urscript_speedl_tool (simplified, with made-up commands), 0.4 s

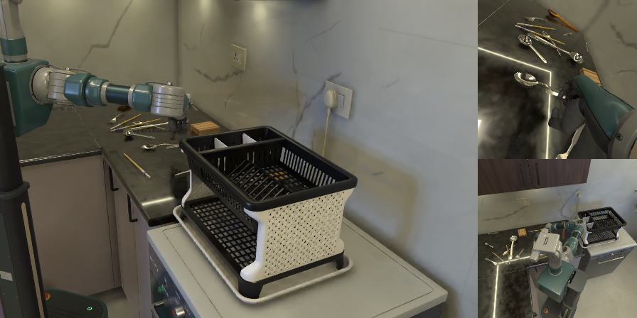R -247 692 1730, -9 100 0, -15 -2 99, 11, tips 18 28 107, 18 66 108, 6 44 74, -10 40 66, -21 39 59. Base. Camera 761, 2 41 91, 100 -4 0

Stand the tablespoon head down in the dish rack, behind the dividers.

speedl(in_tool([0.075, 0.140, 0.119, 0.08, 0.01, -0.48]), a=5)
rq_move(226)
set_thumb([0.000, 0.000, 0.000])
set_index([0.000, 0.000, 0.000])
set_middle([0.000, 0.000, 0.000])
set_ring([0.000, 0.000, 0.000])
set_little([0.000, 0.000, 0.000])
set_base([0.000, 0.000, 0.002])
